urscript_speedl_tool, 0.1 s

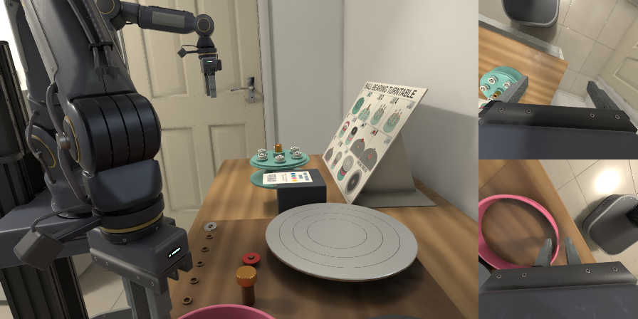R -125 267 286, 0 100 0, -84 -1 54, 24. L -106 62 1106, 0 100 0, -20 0 98, 110. Base. Camera 329, -2 28 96, 100 8 0

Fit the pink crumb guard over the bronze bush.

speedl(in_tool([0.000, 0.000, 0.000, 0.00, 0.00, 0.00]), a=5) # right
rq_move(200) # right
speedl(in_tool([0.000, 0.000, 0.000, 0.00, 0.00, 0.00]), a=5) # left
rq_move(0) # left
set_base([0.000, 0.000, 0.00])
